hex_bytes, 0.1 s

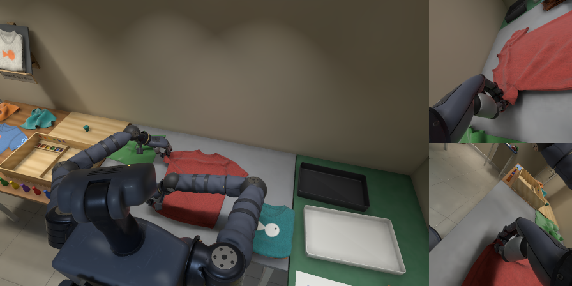R -283 988 569, -2 100 0, -96 -2 27, 0, tips 17 42 122, 21 58 125, 4 56 125, -13 51 122, -28 53 109. L -274 970 843, 8 100 3, -95 8 -29, 0, tips 17 -44 122, 21 -59 125, 4 -56 124, -13 -54 122, -28 -56 109. Base. Camera 1020, -1 72 69, 100 2 0

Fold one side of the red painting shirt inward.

8027F07E97F37F8800FFF8008008008008008008008008008008008007FE7F28007F07FD7CB81280886BFF5800800800800800800800800800800800800800800800800800800
